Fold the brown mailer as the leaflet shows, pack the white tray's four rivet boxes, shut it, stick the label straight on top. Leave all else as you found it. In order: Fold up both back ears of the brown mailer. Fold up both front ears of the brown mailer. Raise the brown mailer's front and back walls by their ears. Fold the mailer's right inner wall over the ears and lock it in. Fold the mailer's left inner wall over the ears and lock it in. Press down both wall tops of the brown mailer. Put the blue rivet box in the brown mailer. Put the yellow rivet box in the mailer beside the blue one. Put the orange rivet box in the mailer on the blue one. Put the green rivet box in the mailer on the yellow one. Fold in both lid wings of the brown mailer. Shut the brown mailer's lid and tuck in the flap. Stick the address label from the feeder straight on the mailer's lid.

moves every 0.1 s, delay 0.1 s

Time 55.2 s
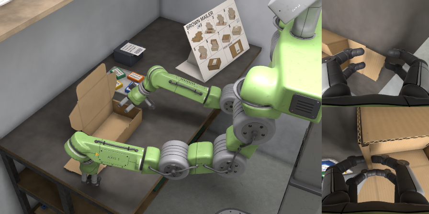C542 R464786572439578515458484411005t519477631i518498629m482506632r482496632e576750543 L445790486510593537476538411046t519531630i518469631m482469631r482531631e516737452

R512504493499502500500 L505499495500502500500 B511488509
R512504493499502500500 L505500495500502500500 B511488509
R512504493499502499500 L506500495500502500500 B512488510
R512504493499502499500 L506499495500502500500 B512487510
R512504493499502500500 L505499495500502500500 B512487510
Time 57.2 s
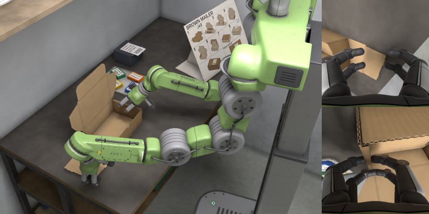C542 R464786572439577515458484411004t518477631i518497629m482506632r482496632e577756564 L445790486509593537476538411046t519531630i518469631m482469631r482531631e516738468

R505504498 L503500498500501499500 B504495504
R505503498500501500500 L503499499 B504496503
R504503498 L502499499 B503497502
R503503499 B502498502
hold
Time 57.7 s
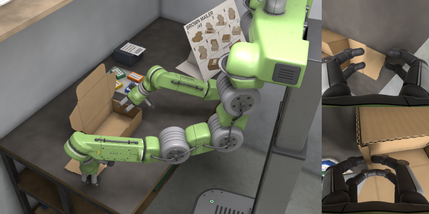C542 R463786572439577516458484411004t518477631i518497629m482506632r482496632e577756566 L445790486510592537476538411046t519531630i518469631m482469631r482531631e515738470

R502503500
hold
hold
R501500501500500500500t501514494i499480479 L491499505500503500500
L480499510500507500500
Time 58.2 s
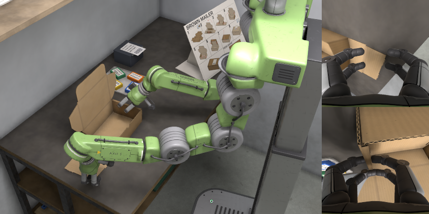C542 R464786572439577516458485411004t518477631i518497629m482505632r482496632e577756566 L443790486511592537475538411046t519531630i518469631m482469631r482531631e513738470

L472499513499510500500
R500500500 L470499514499510501500
L471499513500510501500
R501500501498500501500 L476500511500508501500
R503499503492500504500 L486507506503505500500
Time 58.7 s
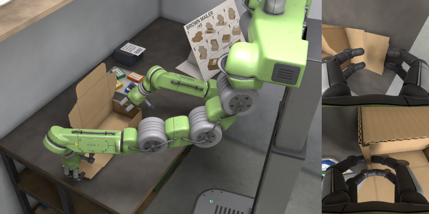C542 R463786572439577516458485411005t519477631i518497629m482505632r482496632e577756566 L429790492517592534461538416046t519531630i518469631m482469631r482531631e498730472

R504499505485500507500 L496515502506502498500
R504499506482500508500 L501516500506500498500
R504499505482500509500 L501512500505499499500
R504499505484500508500 L501508500
R503499505487500506500 L502504500
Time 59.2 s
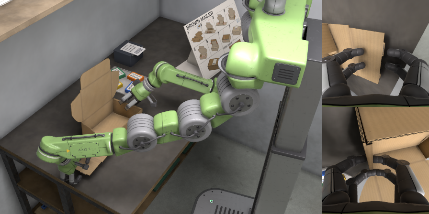C542 R464785574429570497462458418006t519476631i518499630m482505632r482496632e583758568 L427797494521588542460547421047t519531630i518469631m482469631r482531631e489725471

R502499503492500504500 L503501502
Ri499479477 L503500504500500500500
L505499508501500499500
L507498511
R500500500499500500500 L508497513502500499500
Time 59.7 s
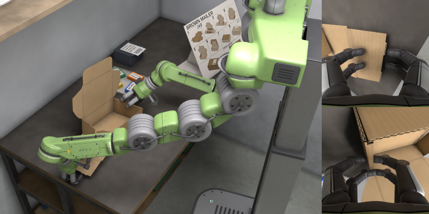C542 R465785575426567491464450422006t519476631i518498630m482505632r482496632e586758568 L428798496522588543461548422046t519531630i518470630m482469631r482531631e490725471

R500500499501500499500 L508495514503500499500
R499500497504500498500 L508491515503500499500
R498500495508500496500 L509488515503500498500t500496499i500498501
R498499494512500494500 L509483515504500498500t499495499
R498500493514500493500i500481481 L509480517505500498500
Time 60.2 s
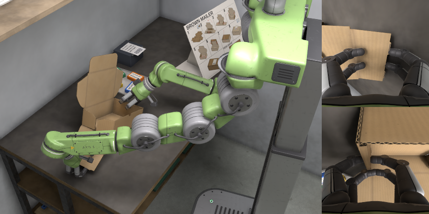C542 R464786574431572500461463416005t519475632i518496627m482505632r482496632e583757568 L432792503524584548462554425048t519534631i518470630m482469631r482532631e493727473

R498500494516500492500 L511481520t500495498
R499500495516500493500 L512482522502500499500t500499500
R500500498509500496500 L512484522502500499500t500501500
R501500500503500498500 L511484520503500499500i500501500
L511484520
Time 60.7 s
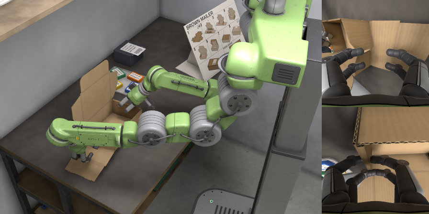C542 R463786572438577515458484411005t519475632i518496627m482505632r482496632e578756566 L437784513526582551463557427046t518530630i518468631m482469631r482531631e498727477

L511483520
L512485521499500500500
Rt499516492i500482482r500525480 L512487523e508501511
L513489525498500500500e508503512
L514492525498501501500
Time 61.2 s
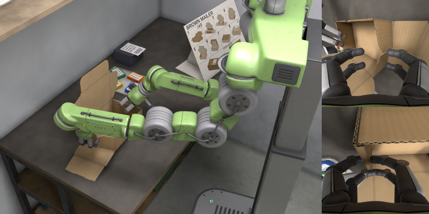C542 R464786572439577515458485411005t519476632i518496627m482505632r482496632e577756566 L443777525525582551463557427045t518530630i518469631m482469631r482531631e503726481

L513496525498501501500
L512498523498500501500
L511501520
L510505517499500501500
L507507513499500501500
